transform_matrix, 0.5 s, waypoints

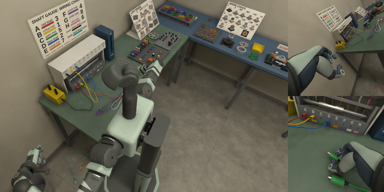R 421 -457 859, 21 53 -82, 93 -38 -1, 5, tips 14 26 90, 15 51 92, 5 36 62, -8 34 56. L 392 301 1100, 4 -41 -91, -67 67 -33, 14, tips 14 -21 90, 14 -58 92, 5 -37 62, -8 -34 56. Base. Camera -157 462 2106, 19 -59 -79, -91 -40 8
right matrix: 0.317 0.925 0.208 0.421 0.755 -0.379 0.535 -0.457 0.574 -0.012 -0.819 0.859; gripper: 0.005; thumb: 0.014 0.026 0.090; index: 0.015 0.051 0.092; middle: 0.005 0.036 0.062; ring: -0.008 0.034 0.056
left matrix: -0.745 -0.665 0.044 0.392 -0.621 0.669 -0.408 0.301 0.242 -0.331 -0.912 1.100; gripper: 0.014; thumb: 0.014 -0.021 0.090; index: 0.014 -0.058 0.092; middle: 0.005 -0.037 0.062; ring: -0.008 -0.034 0.056
base: 0.000 0.000 0.000

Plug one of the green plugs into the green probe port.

right matrix: 0.317 0.925 0.208 0.421 0.755 -0.379 0.536 -0.457 0.574 -0.012 -0.818 0.870; gripper: 0.000; thumb: 0.015 0.037 0.085; index: 0.017 0.039 0.086; middle: 0.005 0.036 0.059; ring: -0.008 0.034 0.052
left matrix: -0.745 -0.665 0.045 0.392 -0.621 0.668 -0.409 0.301 0.242 -0.333 -0.911 1.100; gripper: 0.013; index: 0.014 -0.058 0.091; middle: 0.005 -0.037 0.063; ring: -0.008 -0.033 0.056
